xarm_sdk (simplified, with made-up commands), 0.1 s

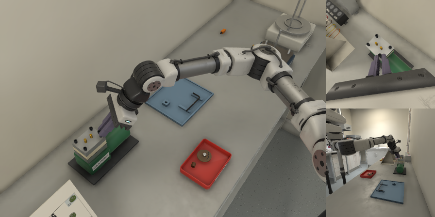R 810 180 156, 38 49 -78, 79 -62 -1, 8. Base. Camera 379 533 866, 36 -55 -75, -82 -57 3
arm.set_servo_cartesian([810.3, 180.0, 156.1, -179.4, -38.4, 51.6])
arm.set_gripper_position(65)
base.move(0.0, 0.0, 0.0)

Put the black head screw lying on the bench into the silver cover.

arm.set_servo_cartesian([810.3, 180.0, 152.1, -179.4, -38.4, 51.6])
arm.set_gripper_position(0)
